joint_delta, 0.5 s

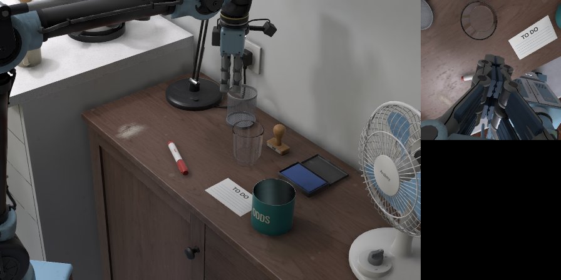R joints -40 9 92 0 90 40, 730 398 1038, -1 0 -100, 0 -100 0, 0. Camera 822 -1035 1866, -8 82 -57, 99 11 2

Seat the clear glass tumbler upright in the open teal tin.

R500576586500496500500
